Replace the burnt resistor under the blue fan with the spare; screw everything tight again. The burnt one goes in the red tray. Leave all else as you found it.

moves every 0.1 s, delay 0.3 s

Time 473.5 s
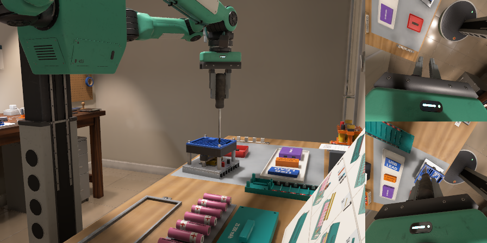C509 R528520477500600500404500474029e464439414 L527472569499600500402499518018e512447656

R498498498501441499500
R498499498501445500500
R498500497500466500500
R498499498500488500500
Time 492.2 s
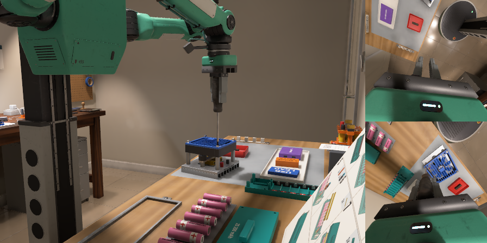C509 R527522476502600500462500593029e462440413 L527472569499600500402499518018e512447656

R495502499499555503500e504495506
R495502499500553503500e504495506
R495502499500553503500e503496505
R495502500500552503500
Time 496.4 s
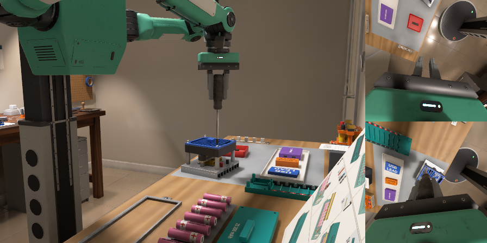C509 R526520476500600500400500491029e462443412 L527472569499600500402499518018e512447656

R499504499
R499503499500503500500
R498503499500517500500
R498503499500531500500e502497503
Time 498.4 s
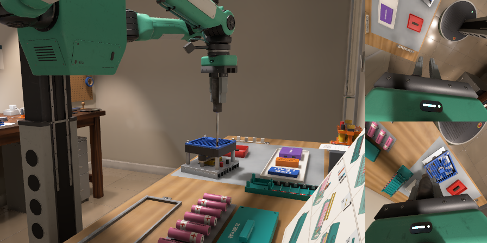C509 R527523476501600499465501594029e463441413 L527472569499600500402499518018e512447656

hold
hold
R497502500500523502500
R497502500500543502500e503497504
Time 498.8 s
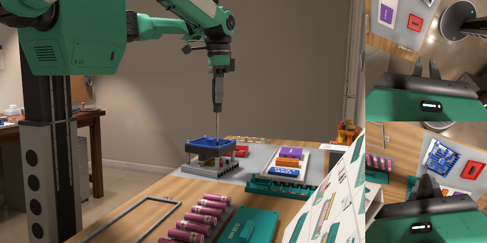C509 R527523476502600499499501600029e463441413 L527472569499600500402499518018e512447656

R496502500501532502500
R496502500501512502500
hold
hold
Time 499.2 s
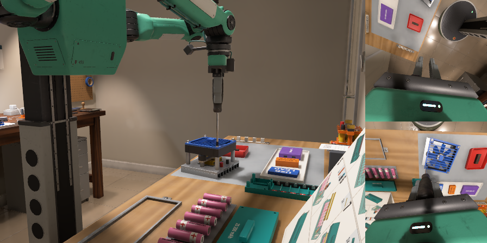C509 R527523476501600499531501595029e463440414 L527472569499600500402499518018e512447656

R496502501501523502500
R496502500501542502500
R496502501501532502500
hold
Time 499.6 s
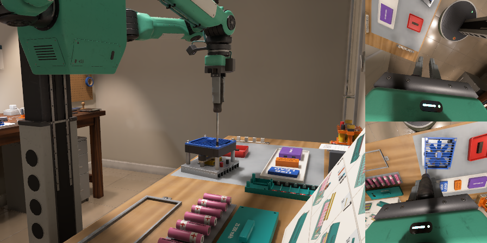C509 R527523476501600499541500591029e463439414 L527472569499600500402499518018e512447656

hold
hold
hold
hold
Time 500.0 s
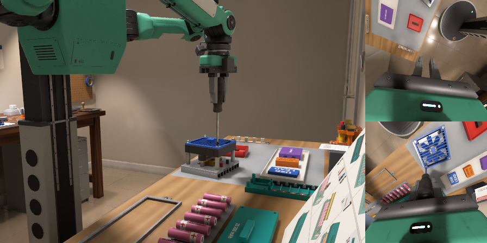C509 R527523475501600499574500567029e463438414 L527472569499600500402499518018e512447656

hold
R497502501501514502500
R496502501501526502500
R496502501501520501500
hold
R497502501
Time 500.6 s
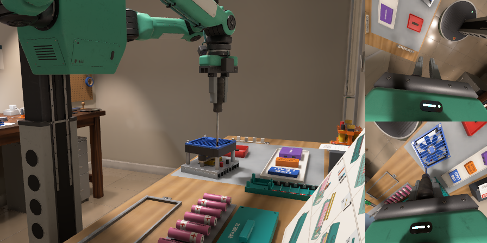C509 R527523475501600499582500557029e463438414 L527472569499600500402499518018e512447656

hold
hold
hold
hold
hold
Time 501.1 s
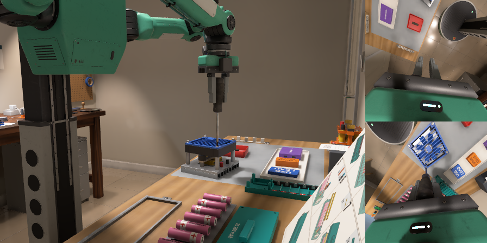C509 R527523475501600499588500547029e463437414 L527472569499600500402499518018e512447656

R497502501502514501500
R497502501502526501500
R497502501501520501500
hold
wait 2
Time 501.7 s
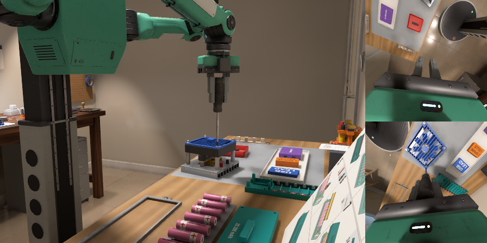C509 R527523475501600499597500525029e463437415 L527472569499600500402499518018e512447656

R497497501
R497492501502499501500
R499491503502487501500e501498502
R502495504501472500500e504501505
R504497507500460500500
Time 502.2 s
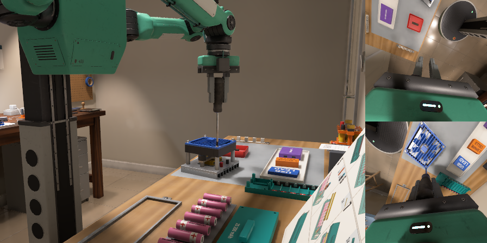C509 R526522475500600499597500524029e463437415 L527472569499600500402499518018e512447656

R505497508500453499500
R505498508501447499500
R505498509501443499500
R505497509500442499500
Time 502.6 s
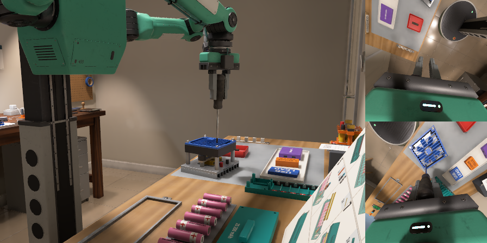C509 R528520478499600500576501565029e465438417 L527472569499600500402499518018e512447656

R505497509500441499500e507506509
R506497510501442499500e507506509
R506497510501441500500e507505510
R505498509500441500500
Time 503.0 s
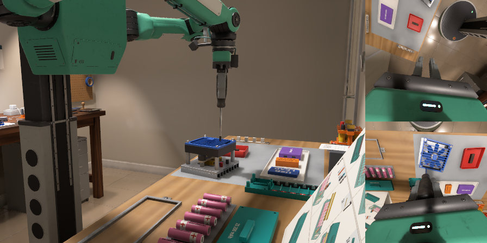C509 R531519482500600499501501600029e467441419 L527472569499600500402499518018e512447656

R505497509501441499500
R506497509501441499500
R505498509501442499500
R505497509501441499500
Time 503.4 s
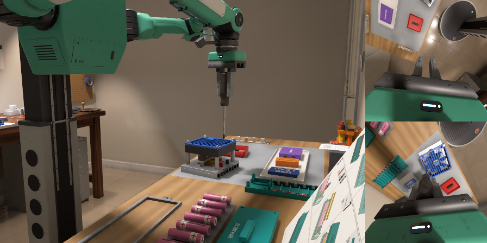C509 R534519487500600499423500564029e470443423 L527472569499600500402499518018e512447656

R506497509500441499500
R506497510500441500500
R505497510500442500500e507503513
R505498509501444499500e505502510
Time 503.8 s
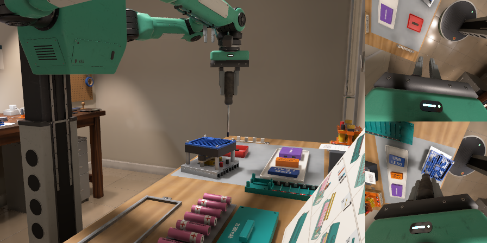C509 R537518490501600500400501491029e472445425 L527472569499600500402499518018e512447656

R505497507501449499500
R503497507500456500500
R502498505500465499500
R500499503500480499500
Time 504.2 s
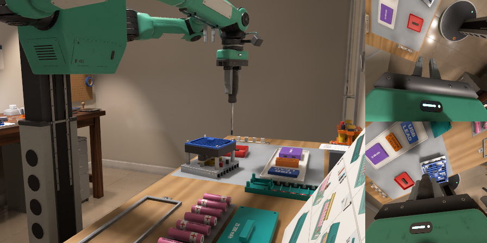C509 R540517495500600501450501413029e474447431 L527472570499600500402499518018e512447656

R499498501
R499498500500499500500
hold
R498499499
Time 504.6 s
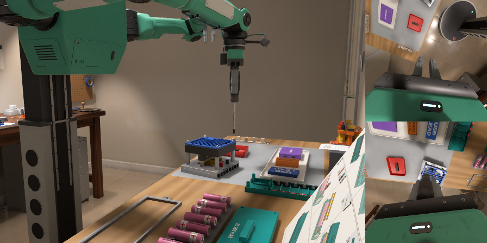C509 R542517497500600500489500401029e475448432 L527472569499600500402499518018e512447656

hold
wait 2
R497505499500507500500
R496510499500512500500
R497510499500509500500
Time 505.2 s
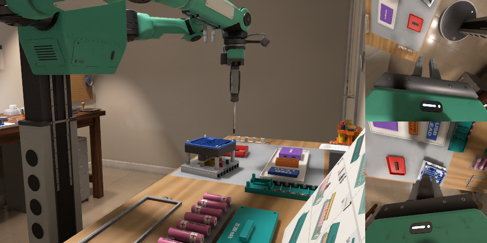C509 R542517497500600500490500400029e475448432 L527472569499600500402499518018e512447656

R498506499500507500500
R498504500500523500500
R498503500500543500500
R498502499499553501500
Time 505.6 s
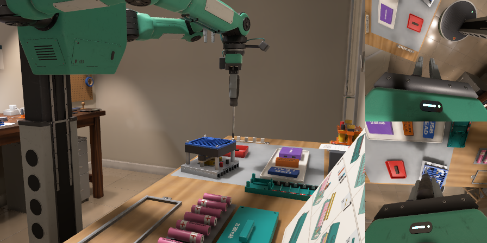C509 R541521497500600500478500403029e475449432 L527472569499600500402499518018e512447656

R499501499499555501500
R499501498499554501500
R498501498499554501500e501496503
R498501498499555501500
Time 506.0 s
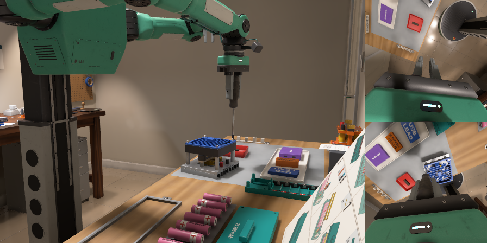C509 R541522497501600501418501443029e475450432 L527472570499600500402499518018e512447656

R498502498498555501500
R497502498498555501500
R497502498498555502500
R497502498499555502500
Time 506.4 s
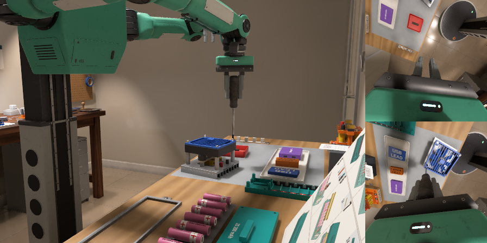C509 R542522497501600501402501522029e475448433 L527472569499600500402499518018e512446656

R497502498499555502500
R497502498499554502500
R496502498499554503500e503496507
R496502498499555503500
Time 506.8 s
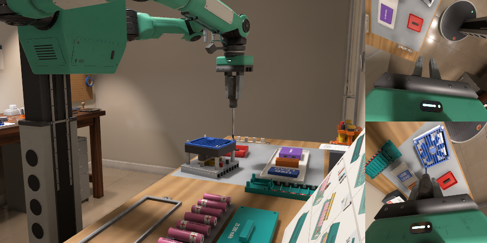C509 R542522497502600501442501581029e476447433 L527472569499600500402499518018e512446656

R496502499499555503500
R496502499499554503500
R496502499499554503500
R496502499500555502500
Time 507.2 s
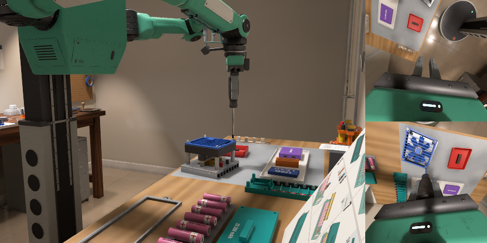C509 R542522497502600500530499595029e476444434 L527472569499600500402499518018e512447656

R496502499500555502500
R496502500500555502500
R496502500500550502500
R497502500500531502500
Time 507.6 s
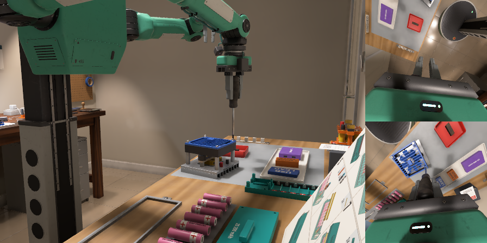C509 R542522496502600500586499551029e476442434 L527472569499600500402499518018e512447656

R497502500500511502500
hold
hold
R497497500
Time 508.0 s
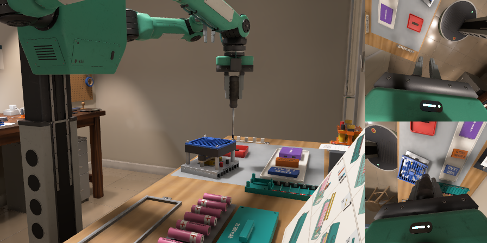C509 R542522496501600500600499495029e476440435 L527472569499600500402499518018e512447656

R497492500500496501500
R497492500500475501500
R498495499501453500500e501505500
R498498499501443500500e501507500
